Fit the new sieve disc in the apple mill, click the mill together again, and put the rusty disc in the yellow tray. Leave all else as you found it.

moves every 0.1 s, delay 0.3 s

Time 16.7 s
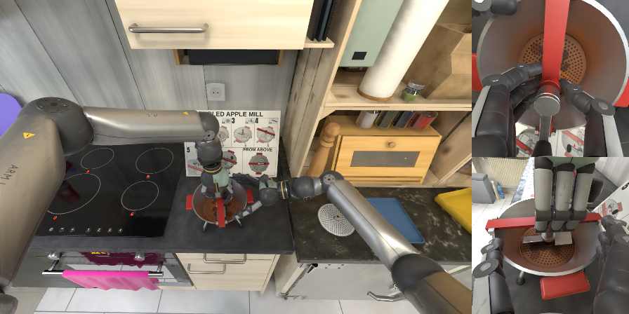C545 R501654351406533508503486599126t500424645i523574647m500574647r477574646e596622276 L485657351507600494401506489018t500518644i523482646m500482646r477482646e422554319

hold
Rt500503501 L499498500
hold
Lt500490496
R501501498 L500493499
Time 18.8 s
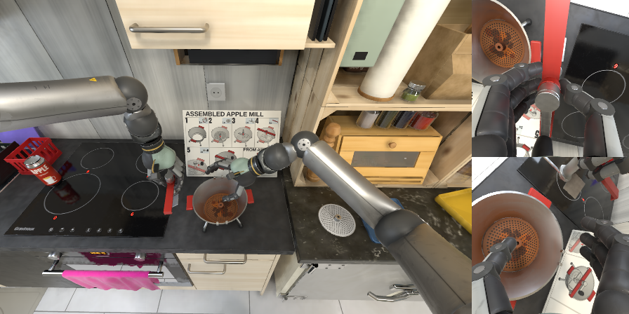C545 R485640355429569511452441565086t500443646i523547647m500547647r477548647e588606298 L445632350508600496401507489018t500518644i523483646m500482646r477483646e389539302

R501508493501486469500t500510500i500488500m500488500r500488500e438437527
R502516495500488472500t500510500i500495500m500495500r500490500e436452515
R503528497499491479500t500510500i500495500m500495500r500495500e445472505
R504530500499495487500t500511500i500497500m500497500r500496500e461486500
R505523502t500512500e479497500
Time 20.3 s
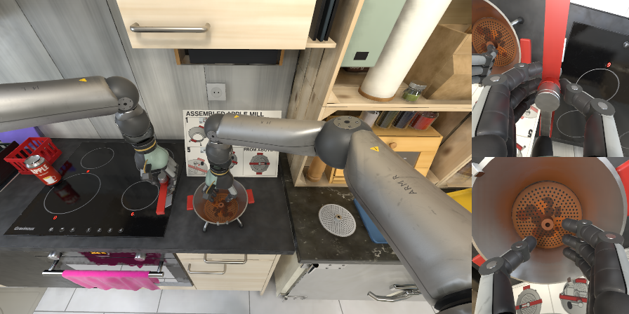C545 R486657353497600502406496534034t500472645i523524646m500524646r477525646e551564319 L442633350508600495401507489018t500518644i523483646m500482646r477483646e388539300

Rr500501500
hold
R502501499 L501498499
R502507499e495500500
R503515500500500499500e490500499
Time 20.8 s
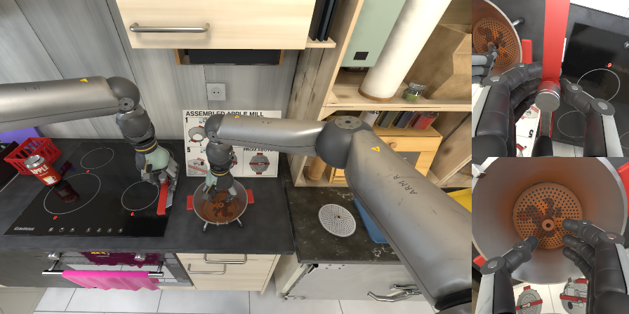C545 R486657353496600502406496534032t500474645i523524646m500524646r477524647e551564319 L442633349508600495401507489018t500518644i523483646m500482646r477483646e388539300

R502519500
R502521499500499500500
R502518499
R502512499
R501505499
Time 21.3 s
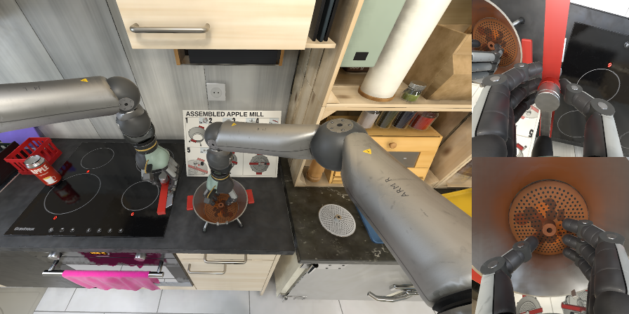C545 R487665353497600501406497534033t500474645i523524646m500524646r477525647e549565319 L442633349508600495401507489018t500518644i523483646m500482646r477483646e388539300

hold
hold
Rt500502500i500499500m500499500r500497500
R502499498t500505500i500496500m500496500r500494500
hold
Rt500505500i500496500m500496500r500494500
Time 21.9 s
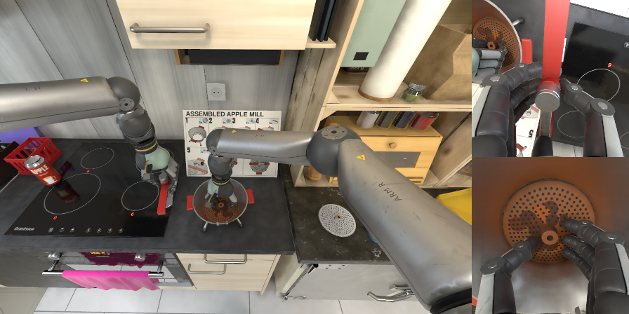C545 R487670353497600501406497534033t500474645i523524646m500524646r477525647e548569318 L442633349508600495401507489018t500518644i523483646m500482646r477483646e388539300

Rt500505500i500496500m500496500r500494500
Rt500505500i500496500m500496500r500494500
Rt500505500i500496500m500496500r500494499
Rt500505500i500496500m500496500r500494499
Rt500505500i500496500m500496500r500495500
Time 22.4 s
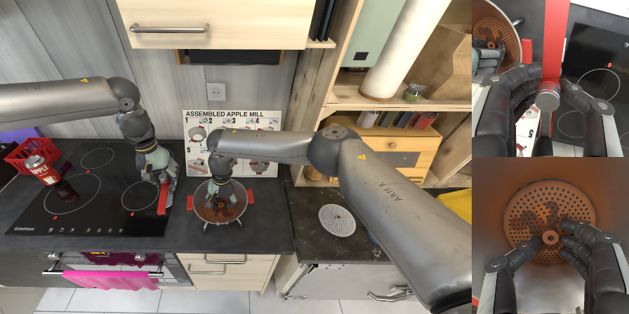C545 R487670353497600501406497534023t500480645i523520646m500520646r477517647e548569318 L442633349508600495401507489018t500518644i523483646m500482646r477483646e388539300

Rt500499500i500496500m500501500r500496500 Li500506499m500507498r500506499
Ri500496500r500496500
Ri500496500r500495500
Ri500496500r500495500
Ri500496500 Lt500491496
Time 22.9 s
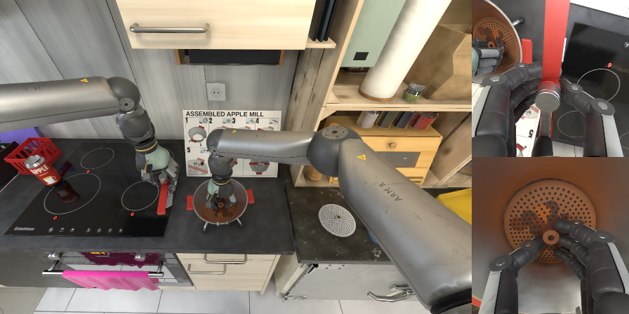C545 R487670353497600501406497534016t500484645i523514646m500517647r477510647e548569318 L442633349508600495401507489018t500518644i523483646m500482646r477483646e388539300

Ri500496500 Lt500492497i500505499r500505498
Ri500495500 Lm500506498
Rt500506498i500498499m500498499r500498499
R501498499t500511496i500497498m500495499r500496498 Lr500504499
R501493499t500511496i500497498r500495498
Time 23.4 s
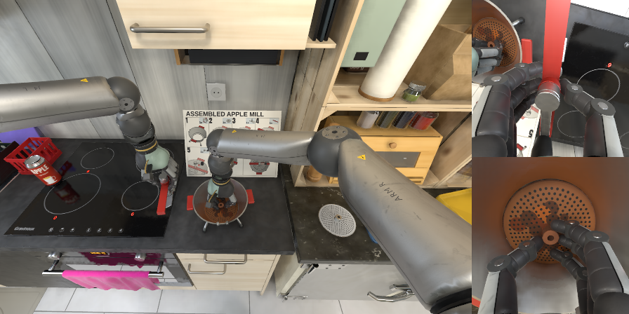C545 R487670353497600501406497534018t500482645i523509647m500518647r477504646e548569318 L442633349508600495401507489018t500518644i523483647m500483646r477483646e388539300

R501486499t500510496i500495497m500494498r500496498
R501476498t500509496i500493497m500492497r500496498e501483502
R501467498t500511495i500492496m500490496r500496498e500472503
R501463498t500513494i500491496m500490496r500496498e501470501
R501464499t500515493i500491496m500489496r500496498e499470500
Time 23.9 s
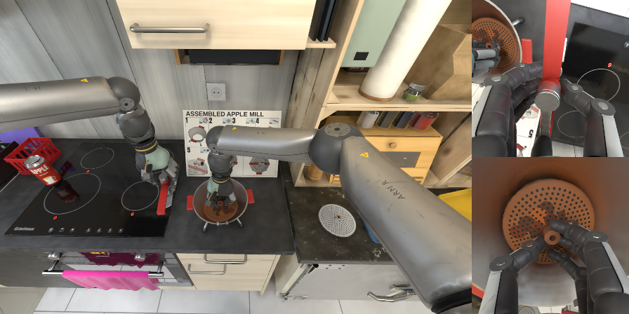C545 R487666353497600501406497534013t500487643i523508646m500517646r477500644e548567318 L442633349508600495401507489018t500518644i523483647m500483646r477483647e388539300

R502471499t500516492i500490495m500487495r500496498e498477499
R502481499e498486499
R501490498t500516492i500489495m500485495
R501496498
hold
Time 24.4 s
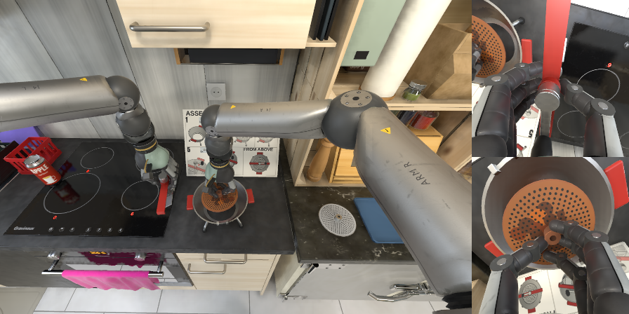C545 R487649353497600502406497534011t500488643i523507645m500517646r477495642e550552319 L442632349508600495401507489018t500518644i523483647m500483646r477483647e388539300

hold
R510498494
R521498489500500501500 Lt500493497m500505498
R534497485501500503500
R543497481501500503500
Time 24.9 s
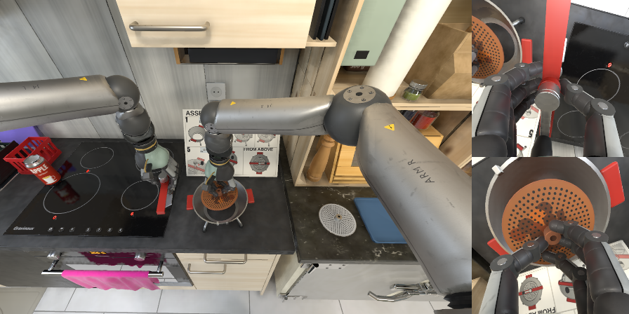C545 R487647353497600501406497534011t500489643i523507645m500517646r477493641e550550319 L442632349508600495401507489018t500518644i523483647m500483646r477483647e388539300

R547497478501500503500 Lt500492497
R547497477501501503500 Lt500491497m500506498r500505498
R547497477501500503500t500515493m500484493e552497486
R547498478501500502500 Li500505498
R546504478501500502500
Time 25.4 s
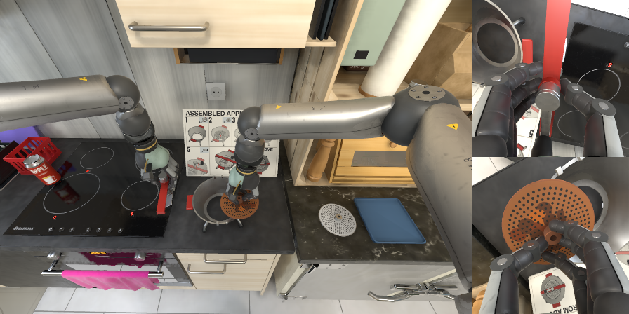C545 R507646344492600503406492534011t500489643i523507645m500517646r477493641e574549318 L442632349508600495401507489018t500519644i523483647m500483646r477483647e388539300

R542514479500500502500
R529528486500500502500
R515541493e508523496
R505546497e496525502
R500542499e494524503
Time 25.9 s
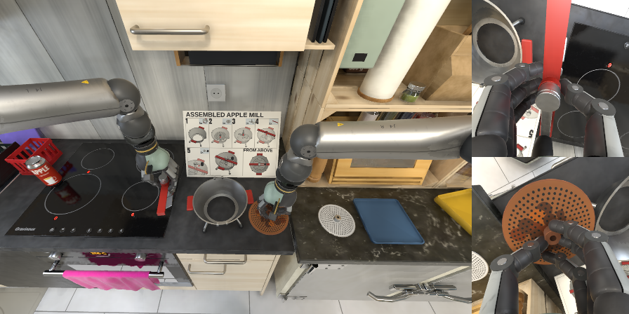C545 R530651333488599505407487534011t500489643i523507645m500517646r477493641e602552308 L442634350508600495401507489018t500519644i523483646m500483646r477483646e388540301

R500536499e492522503
R500529498e494518502
R500519498
R501513498t500511495i500492497m500487495
R501506499t500504499i500497499m500496499
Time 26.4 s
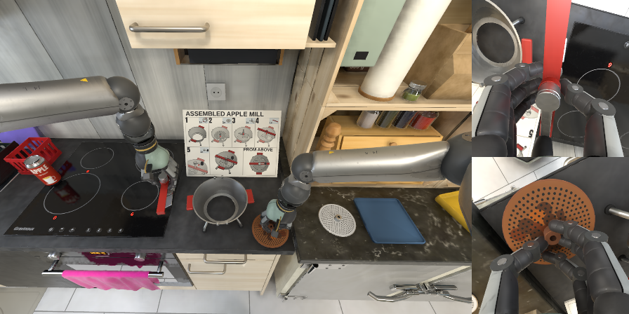C545 R533673332488599505407487534011t500489643i523507645m500517646r477493641e603564307 L442633349508600495401507489018t500519644i523483646m500483646r477483646e388539300

Rt500499500i500501500m500501500
Rr500501500
Rt500499500i500501500r500502500
Rt500499500i500501500m500501500
Rt500497500i500503500m500502500r500504501
Rt500492500i500511500m500507500r500512503
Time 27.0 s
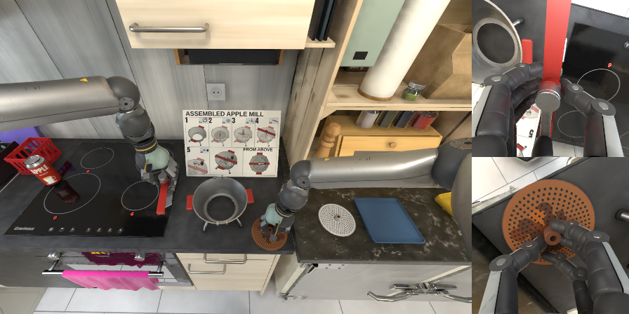C545 R533678332488599505407487534015t500487643i523508646m500519646r477494641e601568307 L442632350508600495401507489018t500519644i523483646m500483646r477483646e388539300

Rt500486501i500515500m500511500r500520504
Rt500484501i500515500m500508500
Rt500484501i500508501m500503500r500518503
Rt500487501i500502501m500499500r500513502
Rt500489501m500497500
Rm500497500
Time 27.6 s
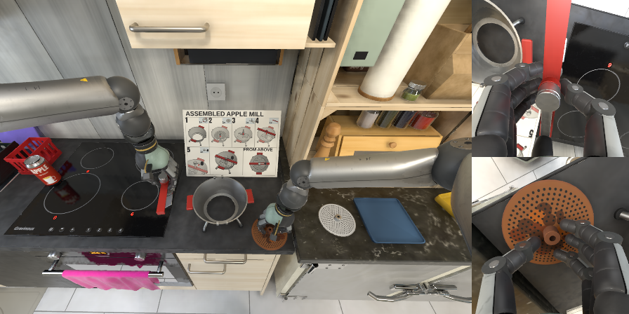C545 R533678332487599505407486534035t500476644i523523646m500529647r477512645e602567307 L442632350508600495401507489018t500519644i523483646m500483646r477483646e388539300

Rt500493502m500497500
Rt500495502m500497500
Rt500496502r500501500
Rt500497502
R502494498t500498502
R502483498t500499502
R505468499t500504500
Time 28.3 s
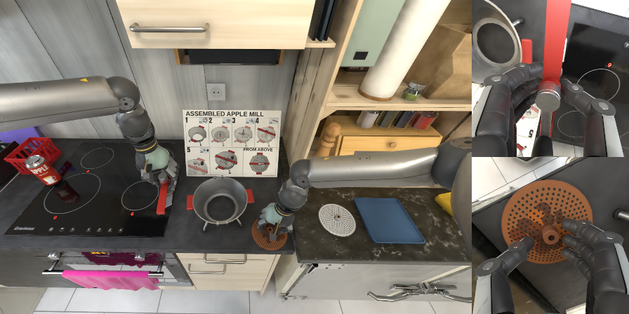C545 R533678332488599505407487534038t500469644i523523647m500524647r477523647e601567308 L442632350508600495401507489018t500519644i523483646m500483646r477483646e388539301

R510459499t500507499e511475495
R524467502500500499500t500507499
R542483504499500498500t500503499
R552494506498500498500t500503499i500501500
R554497507499500498500
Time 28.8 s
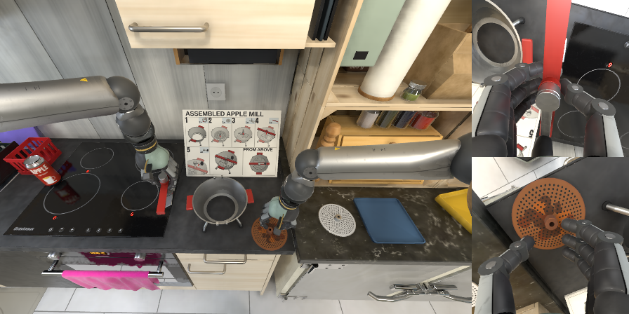C545 R535666332487599505407486534036t500470646i523523647m500524647r477523647e605560305 L442632349508600495401507489018t500519644i523483646m500483646r477483646e388539300

R553497507499500497500t500501500e520493481
R553496506499500497500m500501500r500501500e519492481
R552496506499500498500e517495481
R552496506499500498500e516495482
R550496506499500497500
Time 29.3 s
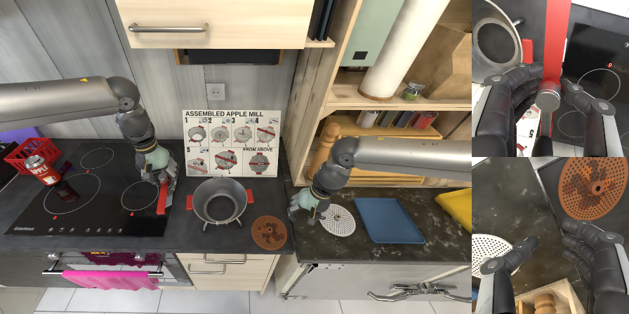C545 R560661335491600503406491534032t500474645i523524647m500524647r477524647e619555294 L442632350507600495401507489018t500519644i523483646m500483646r477483646e387539300

R547496506
R536497504500500498500
R526498502500500498500
R513498500
hold
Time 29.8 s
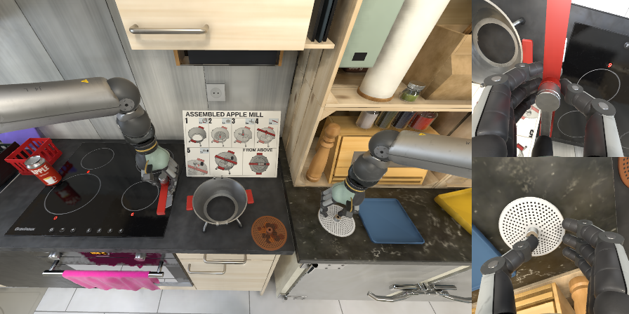C545 R588660339495600501406494534033t500474645i523524647m500524647r477524647e628553284 L442633350507600495401507489018t500519644i523483646m500483646r477483646e388539301

hold
hold
hold
hold
R499499499
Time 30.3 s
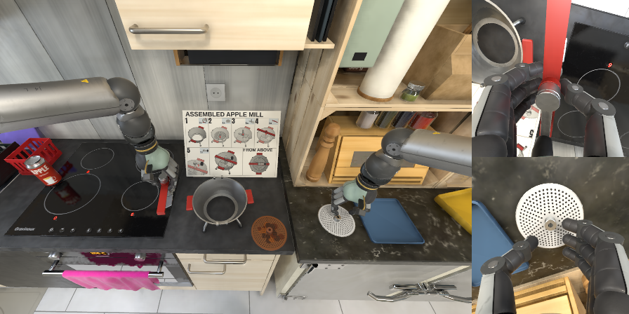C545 R595659340496600501406496534033t500474645i523524647m500524647r477524647e630553281 L442633350507600495401507489018t500519644i523483646m500483646r477483646e388539301

R498499499
hold
R499499499
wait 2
R500508500
R500517501
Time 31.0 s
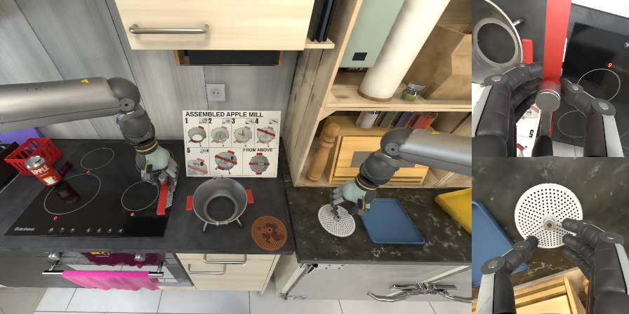C545 R595659340496600501406496534033t500474645i523524647m500524647r477524647e630553282 L442633350507600495401507489018t500519644i523483646m500483646r477483646e388539301

R501522501
R500523501500501500500
R500519500
R500514499
R499507498
hold
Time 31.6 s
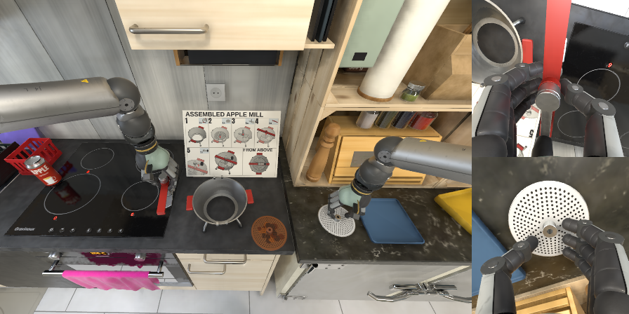C545 R595668341496600501406496534033t500474645i523524647m500524647r477524647e628557285 L442633350507600495401507489018t500519644i523483646m500483646r477483646e388539300

hold
Rt500502500i500498500m500498500r500498500
Rt500505500i500495500m500495500r500495500
hold
Rt500505500i500495500m500495500r500495500
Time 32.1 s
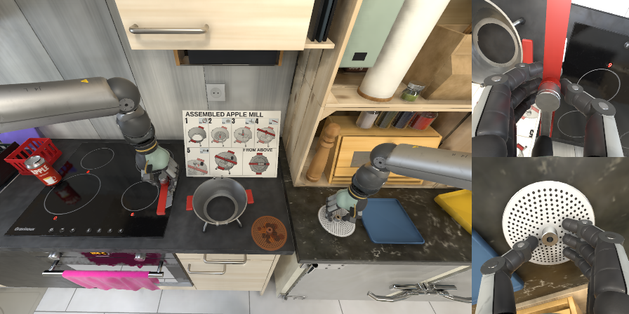C545 R595672341496600501406496535033t500474645i523524647m500524647r477524647e627559286 L442633350507600495401507489018t500519644i523483646m500483646r477483646e388539301

Rt500505500i500495500m500495500r500495500
Rt500505500i500495500m500495500r500495500
R500499499t500505500i500495500m500495500r500495500
Rt500505500i500495500m500495500r500495500
Rt500501500i500495500m500499500r500495500
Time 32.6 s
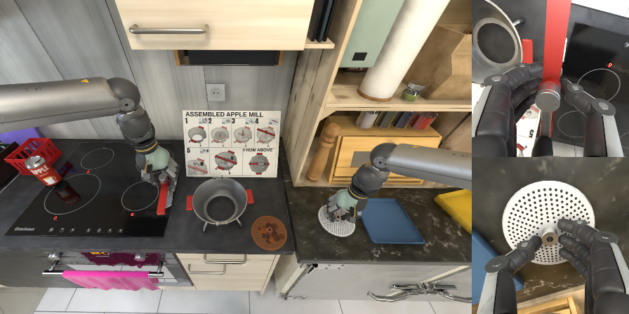C545 R595672341496600501406496535020t500480645i523518647m500518647r477518647e627559285 L442633350507600495401507489018t500519644i523483646m500483646r477483646e388539300

Rt500499500i500495500r500495500
Ri500495500r500495500
Ri500495500r500495500
Ri500495500r500495500
Rt500502500i500499500m500498500r500499500
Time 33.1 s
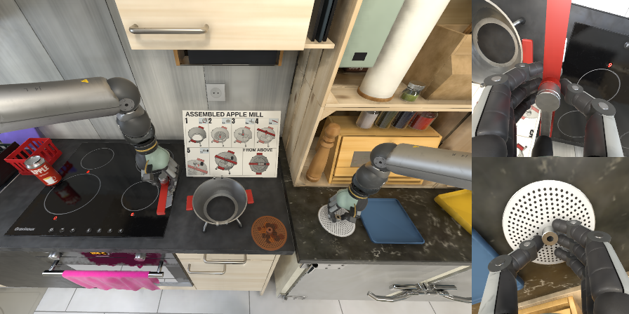C545 R595672341496600501406496535016t500482645i523511647m500516647r477511647e627559285 L442633350507600495401507489018t500519644i523483646m500483646r477483646e388539300

Rt500510496i500496498m500494498r500497498
Rt500519492i500493496m500490496r500493496
Rt500523489i500489495m500487495r500490495
R500497499i500490495m500486494
R499491499m500483494e498493504
R499483499t500518491i500490495m500482493e500489502
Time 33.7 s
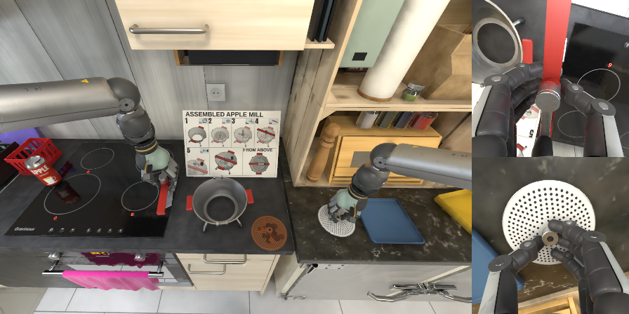C545 R595673341496600501406496535013t500485644i523506646m500515647r477505645e627559285 L442633350507600495401507489018t500519644i523483646m500483646r477483646e388539300

R499473499e503489497
R500467498t500517492e503488495
R500470498
R500479499
R499489499
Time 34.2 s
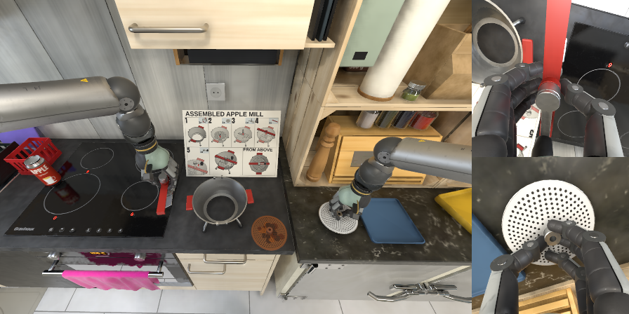C545 R595665341496600501406496535011t500488643i523505646m500517647r477497642e628555284 L442633350507600495401507489018t500519644i523483646m500483646r477483646e388539300

hold
hold
hold
Rm500480492
R499498499
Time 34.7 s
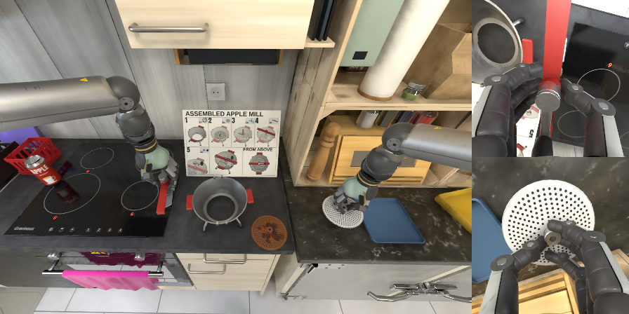C545 R595656341496600501406496535011t500488643i523505646m500517647r477497642e629551282 L442632350507600495401507489018t500519644i523483646m500483646r477483646e388539300

R490496500
R479494501500499501500
R465491502501499502500
R454488503501500502500
R449487503501500503500e481496522
R448488504501500503500e481495522
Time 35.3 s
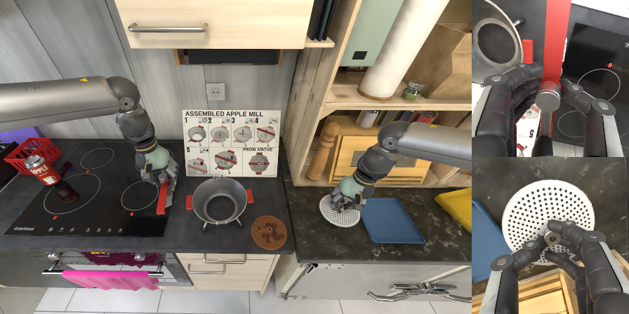C545 R591655342496600501406496534011t500488643i523505646m500517647r477497642e628551284 L442632350507600495401507489018t500519644i523483646m500483646r477483646e387539300

R447488504501500503500e477496524
R448490503501500503500e475497524
R447491504e472498525
R447493504501500502500e469500525
R446495504e463500526
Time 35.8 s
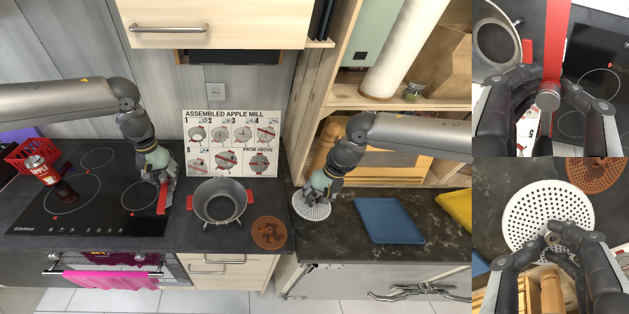C545 R564650344491600503406491534011t500488643i523505646m500517647r477497642e619549294 L442633350507600495401507489018t500519644i523483646m500483646r477483646e388539300

R446496504
R446497504t500516493i500491496m500479491
R447498503
R448499503
R447499504e454501516
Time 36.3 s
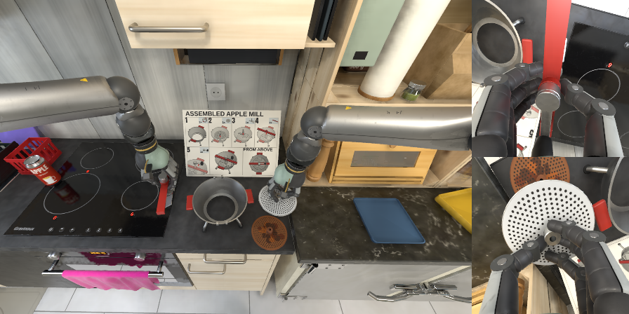C545 R535647348489599504407488534011t500488643i523505646m500517647r477497642e601548308 L442632350507600495401507489018t500519644i523484646m500483646r477483646e388539300

R448499504
R448499504
R451505503
R457514502
R474527501
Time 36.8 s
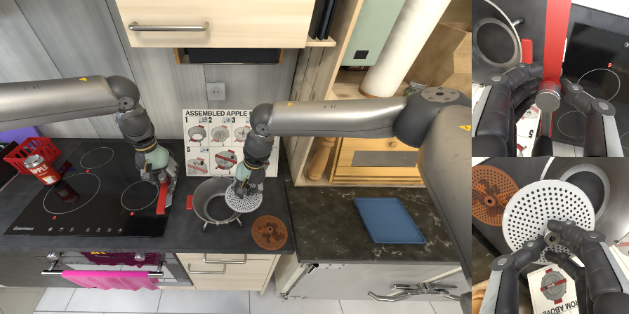C545 R506646351489599504407488534011t500488644i523505646m500516647r477497642e576549317 L442632349507600495401507489018t500519644i523484646m500483646r477483646e388539300

R491538500e482524500
R501538499e491522499
R503532499e494519498
R502523498
R501515498t500513494i500493497m500483493
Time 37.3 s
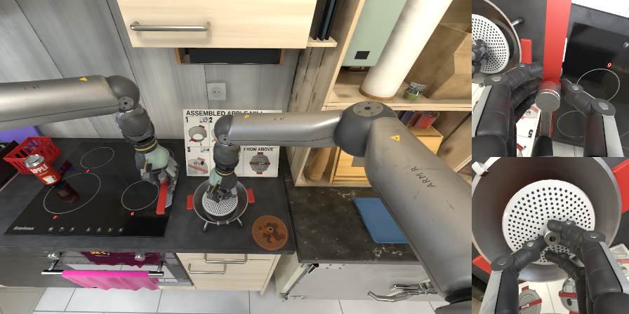C545 R488656353489599504407488534011t500488644i523505646m500516647r477497642e557558320 L443632349508600495401507489018t500519644i523484646m500483646r477483646e389539300

R501507498t500505498i500497499m500493498
Rt500499500i500501500m500501500
Rr500501500
Rt500499500i500501500m500501500r500502500
Rt500499500
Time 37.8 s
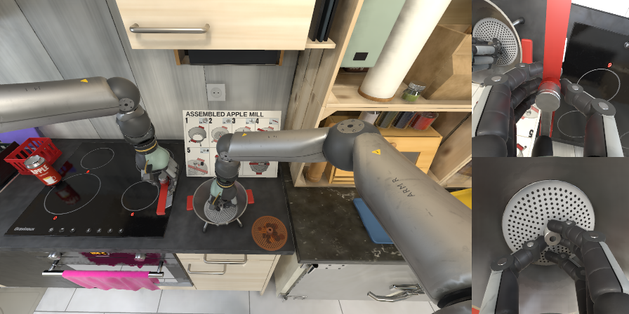C545 R488670353489599504407488534011t500488644i523505646m500517647r477497642e555566319 L442633349508600495401507489018t500519644i523484646m500483646r477483646e388539300

Rt500497500i500503499m500502499r500504500
Rt500492501i500510500m500506499r500510502
Rt500486501i500518500m500509499r500518503
Rt500482502i500518501m500507500r500519504
Rt500482502i500512501m500503500r500516503
R503501498t500483502i500504501m500499500r500510502
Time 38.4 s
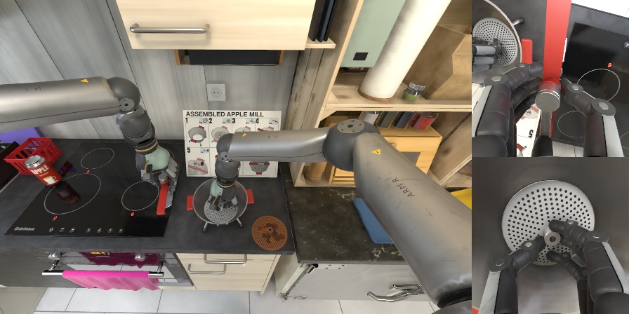C545 R487670353489599505407488534017t500486643i523509645m500520647r477501642e555566319 L442633350508600495401507489018t500519644i523484646m500483646r477483646e388539300

Rt500486502i500500501m500498500
Rt500488502i500498500m500497500r500503501
Rt500489502m500498500
Rt500491502
Rr500501500
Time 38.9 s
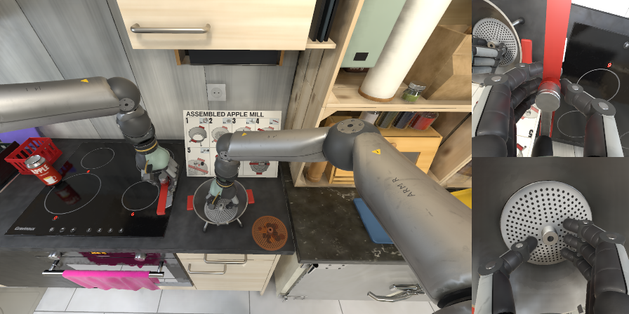C545 R487670353488599505407488534035t500472644i523525647m500525647r477522646e555566319 L442633350508600495401507489018t500519644i523484646m500483646r477483646e388539301

Rt500492502
R504502498t500493502 L502498499
R504494498 L509498499
R504483498t500495502 L518497500
R503466499t500503501 L530497500501500499500
R505454497t500508499 L540497500
R517458490t500509499e520473500 L546497500e516502512
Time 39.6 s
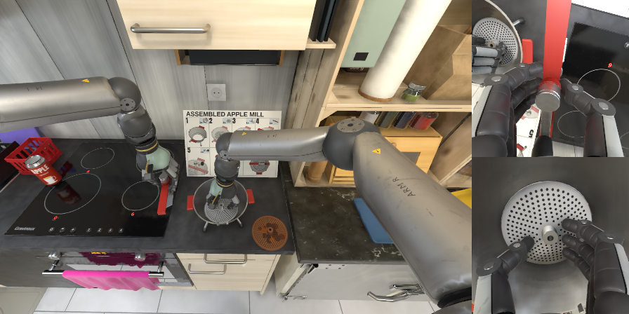C545 R488669353489599504407488534039t500467645i523524646m500523647r477523647e555565319 L444633350508600495401507489018t500519644i523484646m500483646r477483646e389539301

R533471483499500498500t500507499 L549497500500500499500e534500519
R544484478498500497500 L551497500e540499520
R548494477498500497500 L550497501e537500517
R551499476498500497500 L545506501500500499500e536506515
R549499476499500497500 L539514501
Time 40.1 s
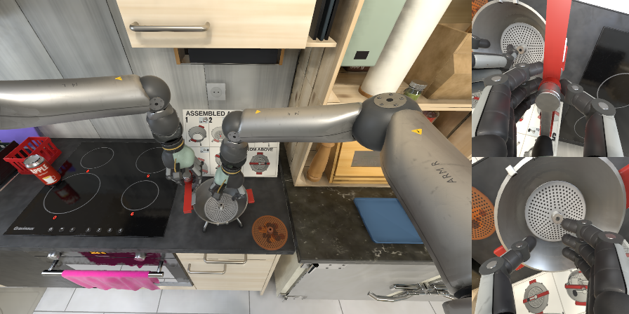C545 R495650349490599505407489534034t500472645i523523646m500523647r477524647e566552319 L465632350509599496401509489018t500519644i523484646m500483646r477483646e402539309

R548503475499500497500 L524526499
R546508476498500497500i500501500m500501500r500501500 L509533499
R534521482498500497500 L499530499
R519535489 L497521499
R508535494 L498510499
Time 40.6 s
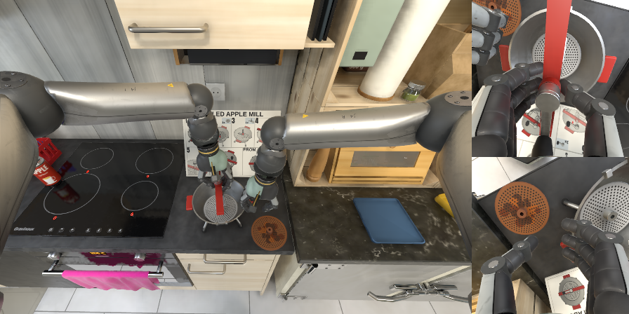C545 R520649336494600503406494534032t500474645i523523646m500523647r477524647e588550314 L486639351510599496401509489018t500519644i523484646m500483646r477483646e418544316

R502526498e496515502
R499513499e495505501 Le501498500
L499498498
L499498498501500500500
hold
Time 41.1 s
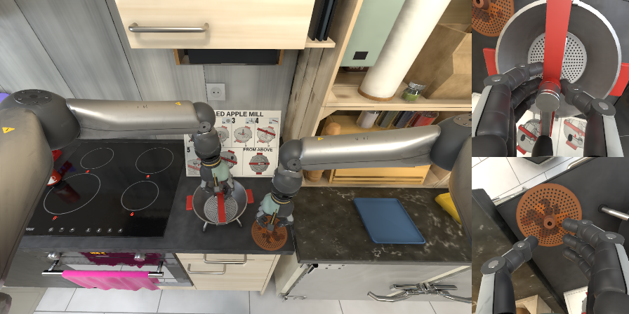C545 R531664331497600500406497534033t500474645i523524647m500524647r477524647e595558311 L486649351510599496401510489018t500519644i523484646m500483646r477483646e419550317

L500498499
hold
hold
L499498498
L498498498
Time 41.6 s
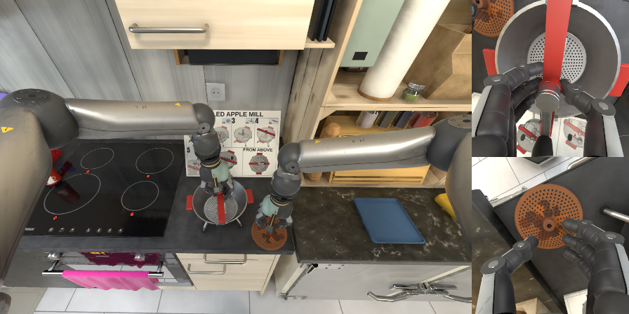C545 R531665331497600501406497534033t500474645i523524647m500524647r477524647e595559311 L486649351510599496401510489018t500519644i523484646m500483646r477483646e419550317

hold
hold
hold
L500502498
L499505497501499499500
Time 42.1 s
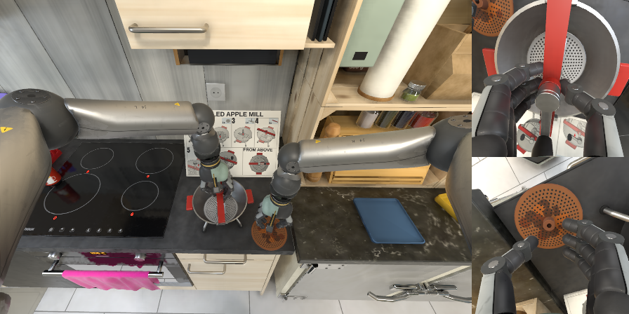C545 R531665331497600501406497534033t500474645i523524647m500524647r477524647e595559311 L486649351510599496401510489018t500519644i523484646m500483646r477483646e419550317

L499506497
L499505498
L500505498500500500500
L500505499
hold
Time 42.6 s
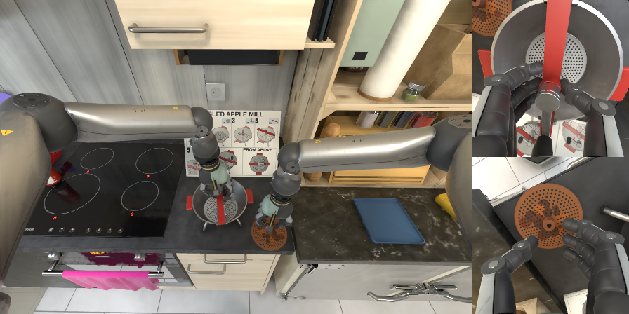C545 R531665331497600501406497534033t500474645i523524647m500524647r477524647e595559311 L486652350511599497401511489018t500519644i523484646m500483646r477483646e418551317

hold
hold
L499500499
L500502499500500501500
L500503499
L500502499
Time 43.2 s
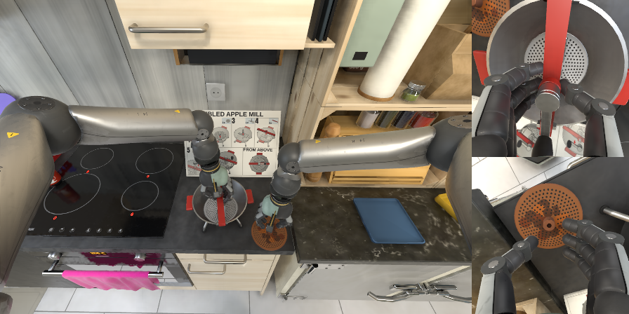C545 R531665331497600501406497534033t500474645i523524647m500524647r477524647e595559311 L486654350511599497401511489018t500519644i523484646m500483646r477483646e418553317

L499501499
L498500499
L498500498i500505498
L500500498m500506497
L502500499
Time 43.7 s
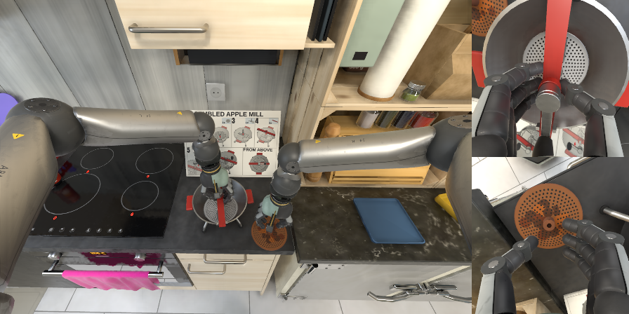C545 R531665331497600501406497534033t500474645i523524647m500524647r477524647e595559311 L486656351510599497401510489018t500519644i523484646m500483646r477483646e419554317

hold
L500500499
Lt500489497i500506498m500507498r500506498
L499500498
hold
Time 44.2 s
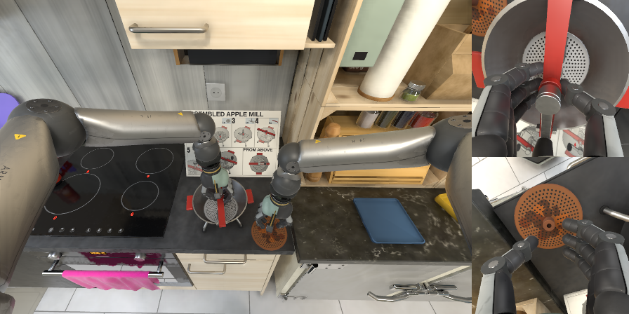C545 R531665331497600501406497534033t500474645i523524647m500524647r477524647e595559311 L486656351510599497401510489018t500519644i523484646m500484646r477484646e420554317

hold
L499499499
L499500499t500493498i500504499m500504499r500504499
Lt500498500i500501500m500502500r500501500
Lt500501500i500499500m500499500r500499500
